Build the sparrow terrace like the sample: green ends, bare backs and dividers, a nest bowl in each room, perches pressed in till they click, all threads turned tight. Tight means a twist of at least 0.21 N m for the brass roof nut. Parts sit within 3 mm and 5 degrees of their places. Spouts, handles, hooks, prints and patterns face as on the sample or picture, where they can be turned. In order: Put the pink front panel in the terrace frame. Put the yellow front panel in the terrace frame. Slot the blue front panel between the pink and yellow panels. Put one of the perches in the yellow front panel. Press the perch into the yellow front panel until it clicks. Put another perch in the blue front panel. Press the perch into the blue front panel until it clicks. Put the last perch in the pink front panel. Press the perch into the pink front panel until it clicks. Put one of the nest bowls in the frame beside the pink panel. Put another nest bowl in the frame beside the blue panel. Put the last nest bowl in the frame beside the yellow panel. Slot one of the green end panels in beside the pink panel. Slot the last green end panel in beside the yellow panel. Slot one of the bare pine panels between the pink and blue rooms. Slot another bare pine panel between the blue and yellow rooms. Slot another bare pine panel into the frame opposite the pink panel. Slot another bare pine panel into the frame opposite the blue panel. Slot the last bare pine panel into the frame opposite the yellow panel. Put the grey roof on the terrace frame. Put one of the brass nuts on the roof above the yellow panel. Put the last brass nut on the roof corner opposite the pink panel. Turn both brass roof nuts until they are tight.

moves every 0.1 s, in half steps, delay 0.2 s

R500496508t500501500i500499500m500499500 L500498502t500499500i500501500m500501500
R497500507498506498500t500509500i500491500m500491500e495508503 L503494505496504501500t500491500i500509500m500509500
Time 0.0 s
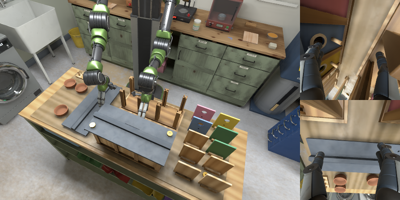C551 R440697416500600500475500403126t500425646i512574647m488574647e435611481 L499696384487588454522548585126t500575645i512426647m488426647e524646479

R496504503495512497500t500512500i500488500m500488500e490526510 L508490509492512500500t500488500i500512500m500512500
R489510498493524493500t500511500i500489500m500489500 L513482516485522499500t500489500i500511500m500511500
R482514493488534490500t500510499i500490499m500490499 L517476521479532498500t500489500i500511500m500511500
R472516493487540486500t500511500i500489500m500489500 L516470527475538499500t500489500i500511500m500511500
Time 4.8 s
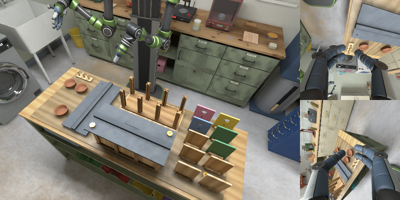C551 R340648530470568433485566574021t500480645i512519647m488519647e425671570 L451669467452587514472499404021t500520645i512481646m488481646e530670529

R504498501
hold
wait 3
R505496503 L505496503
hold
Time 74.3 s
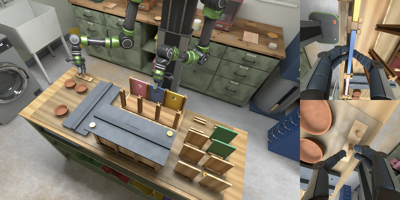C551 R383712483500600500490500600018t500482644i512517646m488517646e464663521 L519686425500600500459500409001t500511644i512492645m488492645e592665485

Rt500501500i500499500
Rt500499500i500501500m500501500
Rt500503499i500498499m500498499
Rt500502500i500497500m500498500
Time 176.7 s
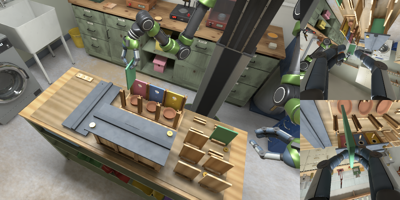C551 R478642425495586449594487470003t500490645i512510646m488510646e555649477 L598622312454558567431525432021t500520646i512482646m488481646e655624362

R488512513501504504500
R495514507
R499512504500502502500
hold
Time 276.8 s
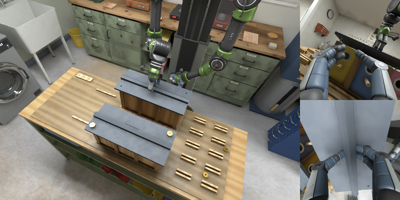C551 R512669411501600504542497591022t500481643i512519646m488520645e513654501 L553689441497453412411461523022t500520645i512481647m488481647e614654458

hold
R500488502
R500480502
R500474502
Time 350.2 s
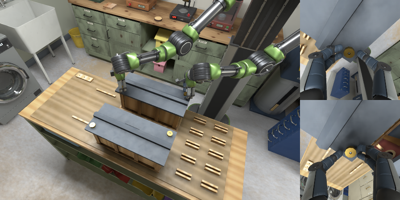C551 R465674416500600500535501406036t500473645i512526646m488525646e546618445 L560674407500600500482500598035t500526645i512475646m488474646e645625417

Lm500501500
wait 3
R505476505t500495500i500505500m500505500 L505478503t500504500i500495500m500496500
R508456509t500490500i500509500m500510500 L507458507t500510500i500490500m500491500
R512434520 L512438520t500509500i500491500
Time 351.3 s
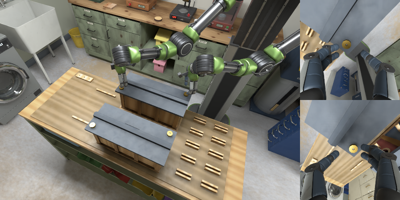C551 R467664420499600500535501406054t500464645i512534646m488535646e547620447 L561664410500600500482500598053t500536645i512465646m488465647e646626418

R524460546502500500500 L537452570
R516476527 L530458559
L524468546
L515480525
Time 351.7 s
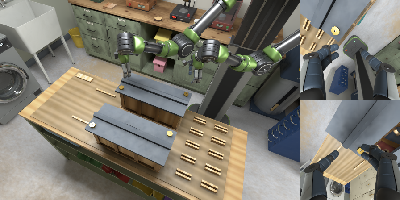C551 R471655429499600500535501406055t500463645i512535646m488535646e550626451 L567655423500600499482501598054t500536645i512465646m488465647e649630424

L509490513
hold
hold
hold
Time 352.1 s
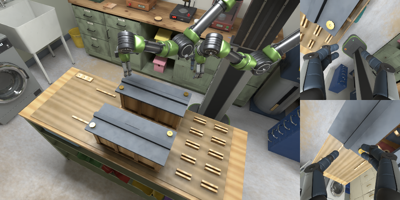C551 R471654430500600501535501406055t500463645i512535646m488535646e551626452 L569651427500600500482500598054t500536645i512465646m488465647e650631426

hold
hold
hold
hold
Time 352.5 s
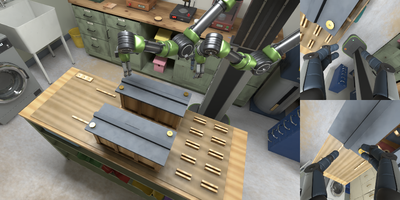C551 R471654430500600501535501406055t500463645i512535646m488535646e550626452 L569651427500600500482500598054t500536645i512465646m488465647e650631426

hold
hold
hold
hold
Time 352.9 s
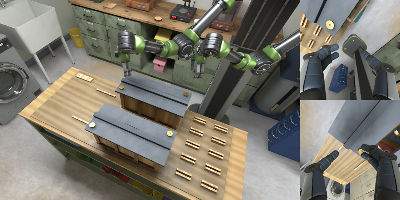C551 R471654430500600501535501406055t500463645i512535646m488535646e550626452 L569651427500600500482500598054t500536645i512465646m488465647e650631426

done
